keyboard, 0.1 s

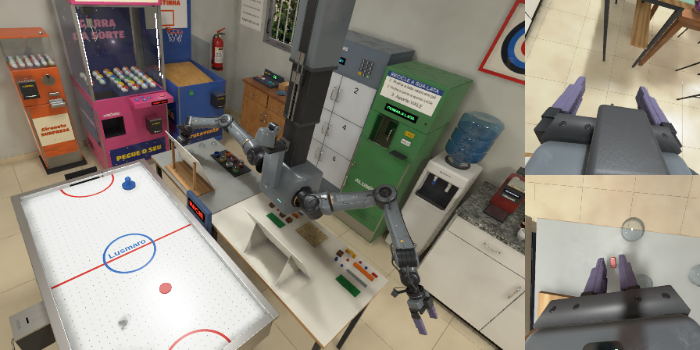R -465 1259 1944, -34 92 21, 53 0 85, 24. L 814 1111 611, 48 71 -52, -74 0 -68, 94. Base. Camera 1322, 8 60 80, 99 -13 0

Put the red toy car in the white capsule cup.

R> a3 f11 s1
